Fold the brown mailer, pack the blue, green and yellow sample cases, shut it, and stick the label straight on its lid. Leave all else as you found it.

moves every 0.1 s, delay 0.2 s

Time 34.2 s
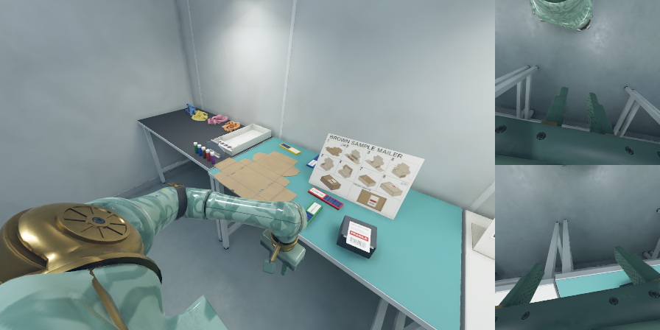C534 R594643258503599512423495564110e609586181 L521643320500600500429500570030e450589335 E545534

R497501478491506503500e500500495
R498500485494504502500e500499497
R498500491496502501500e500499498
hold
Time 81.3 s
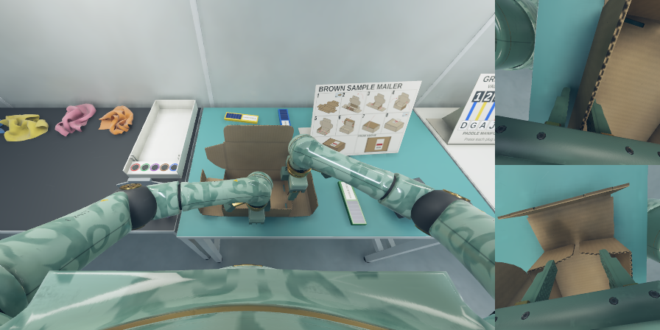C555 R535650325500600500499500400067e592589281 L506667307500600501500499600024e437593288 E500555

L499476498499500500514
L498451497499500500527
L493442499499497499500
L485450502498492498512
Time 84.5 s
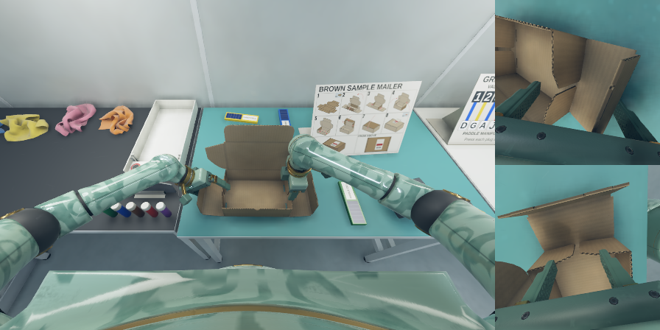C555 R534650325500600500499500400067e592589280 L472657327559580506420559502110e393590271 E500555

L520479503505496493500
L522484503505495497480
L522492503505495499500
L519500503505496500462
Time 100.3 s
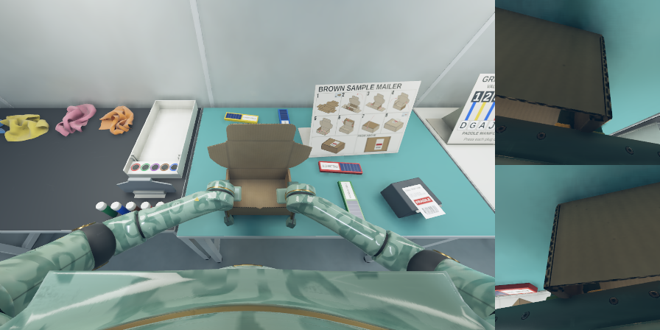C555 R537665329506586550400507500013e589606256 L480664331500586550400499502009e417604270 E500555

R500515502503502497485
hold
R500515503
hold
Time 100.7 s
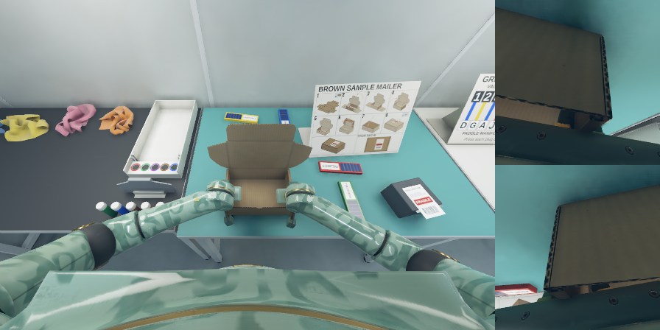C555 R537665329507587549400508500014e588606257 L480664331500586550400499502009e417604270 E500555

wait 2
R500511503504502499507 L500508501502500504504
R500507503504502500516 L500510501502501508500
R500503503504502501500 L500512501
R500500503503502502500 L501514500502500504504
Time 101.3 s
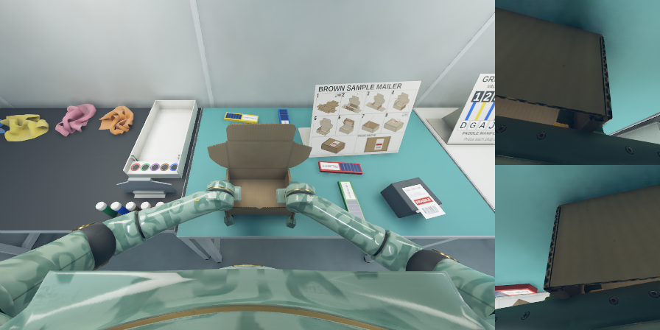C555 R537665328506587549400507500030e589606256 L480664331498586551400496502013e418604270 E500555

R500500502
R501501502 L500514501502498502500
hold
L500513501
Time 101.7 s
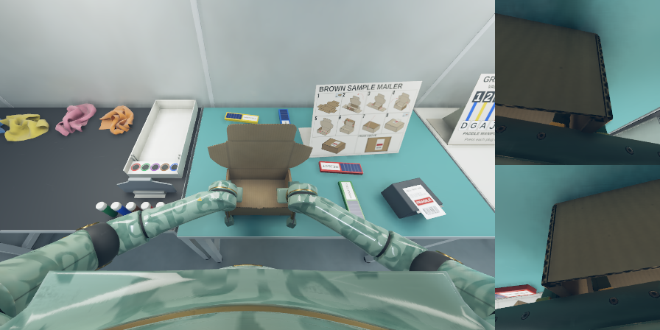C555 R536664328504586550400504501030e590605255 L480665330496587550400493504017e419604270 E500555

R502502501501500499500
hold
R502502501501500499505 L500513501504498503518
R502499501 L500510501
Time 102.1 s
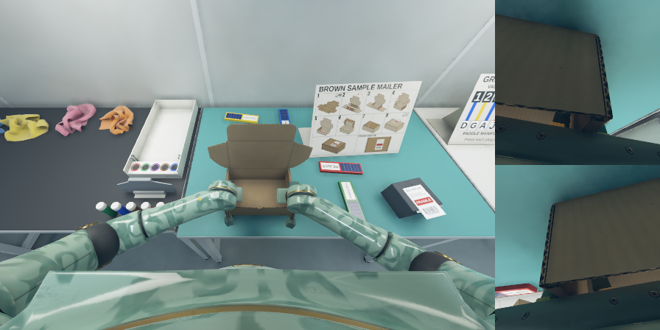C555 R536664328505586551400505501030e590606255 L480665330496587549400493504017e419604270 E500555

R502494500499500500507 L500504500502498502518
R503476493495500501500e509495501 L501483492497497499500e497500497
R504459485490500503503e512493502 L499458483493496497503e492499496
R506453480487500503500e510492504 L491445479491495497500e488498495
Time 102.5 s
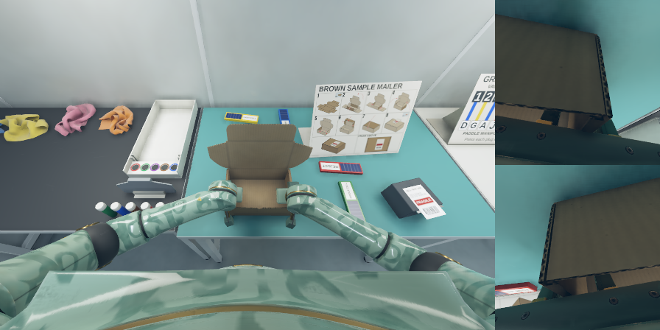C555 R536660326504587549400504501037e591605254 L480662328497588547400495503037e418604268 E500555

R511455479484500502500 L482447479490494497500
R524465481481500501500 L469454484492491497500
R538475481479500501500 L457460487493488498500
R547480481477500500500 L448465488494486499500
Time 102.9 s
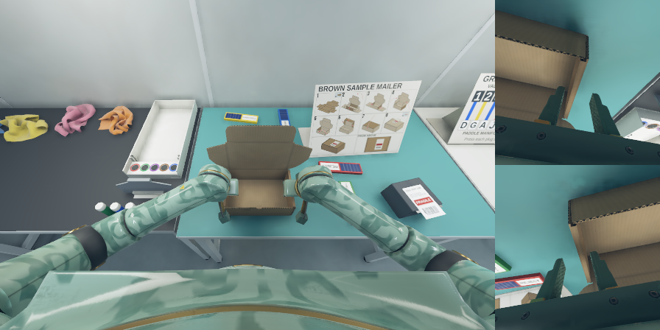C555 R540643320500595532400500500040e596602256 L475642321499593536400500497040e412603266 E500555

R547482481478500500500 L444467489495484500500
R531488488485500500500 L441468490495484500500
L441468490495484500500
L440468490495484500500
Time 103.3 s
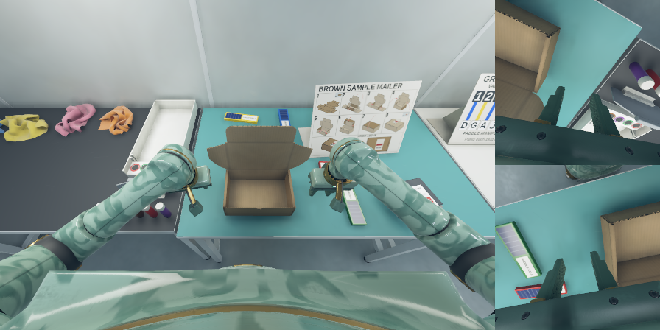C555 R558635312499600504400499500040e608592258 L454628316495596528403503476040e397598262 E500555

L440468489495484499500
R501500499 L441468488495484499500
L443470486495484499500e459454477
L445474481495484499500e463455467
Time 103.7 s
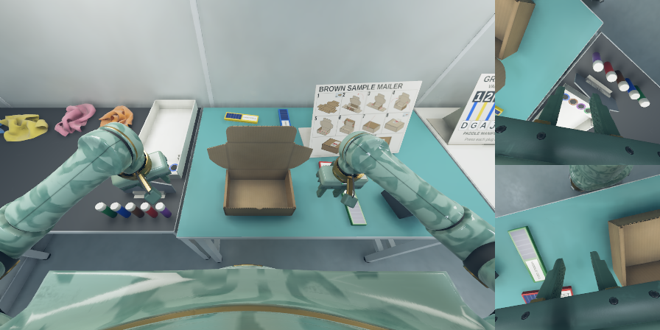C555 R559634312499600501400499500040e608591258 L429614312492597521411503454040e377580257 E500555

L449479476496484499500e468451462
L462486478497488499500e475452466
L476492482498492499500e484459475
L482496485498494499500e488460479
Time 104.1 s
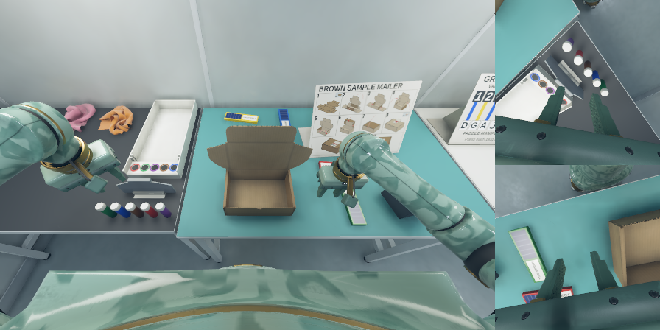C555 R559634312499600501400499500040e608591258 L407604304490599513424502435040e363561243 E500555

L485497487498495499500e493472482
L485496488499496499500e499498480
L480496481499494499500
L470498467498490498500
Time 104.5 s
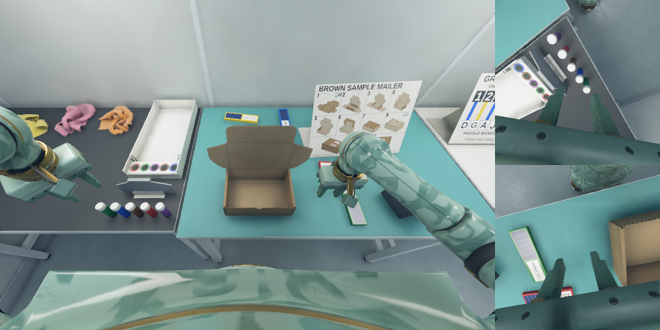C555 R559634311499600501400499500040e608591258 L399602297492599510431502428040e360552234 E500555

L461499456497486497500
L457500451497484497500
L457500450497484498500
L457501450497484498500
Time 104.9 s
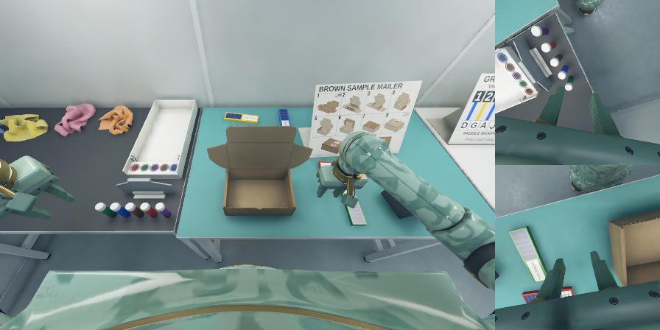C555 R559634312499600501400499500040e608591259 L384602281495600507446503416040e368568211 E500555

L457500450496484497500e525508457
L457500450496484497500
L463501458497486497500
L480501476
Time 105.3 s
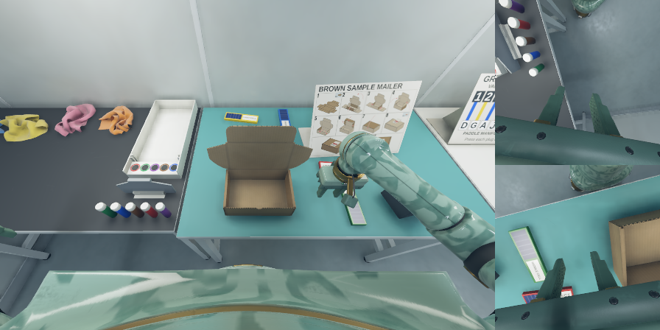C555 R559634312499600501400499500040e608591259 L366601259499600502467501406040e379571192 E500555

hold
hold
L500500501
hold
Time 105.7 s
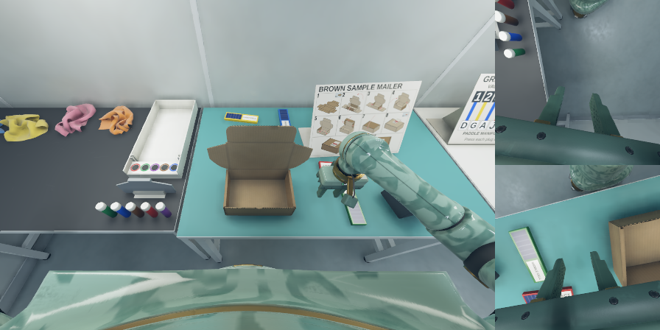C555 R559635311499600501400499500040e608591258 L361601253500600501473501404040e381571189 E500555

B500500498
B502498490
B504495478
B505491466
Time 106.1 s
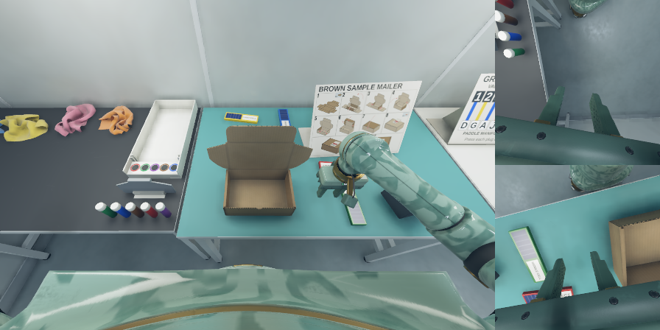C555 R559634312500600501400500500040e608591259 L361602253500600500473500404040e381571189 E500555

B507489454
B509486443
B510484435
B510482428
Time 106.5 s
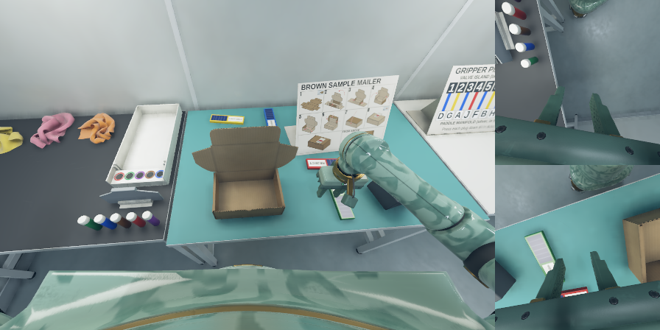C555 R559634312500600501400500500040e610591257 L360601253500600500473500404040e381571192 E500555

B511481423
B511481422
B511481423
B511482426
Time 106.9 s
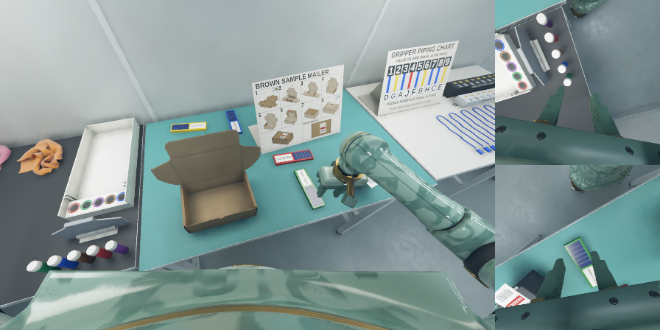C555 R559635311499600501400499500040e608591258 L360601253500600500473500404040e381571189 E500555

L500500499 B511483431
B509485438
B508488448
B506491460
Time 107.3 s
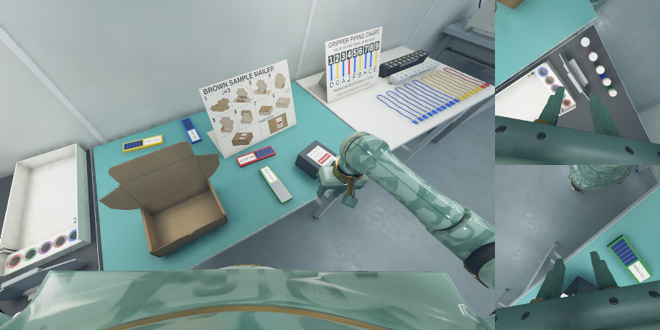C555 R559635311499600501400499500040e609591256 L360602253500600500473500404040e381571192 E500555

B504493472
B502496485
B503499492
B505501488
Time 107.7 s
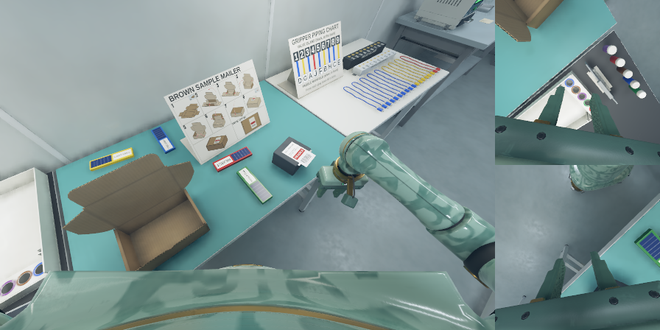C555 R559635311499600501400499500040e608591258 L361602253500600500473500404040e381571189 E500555

B510503476
B515504462
B520504450
B524504440
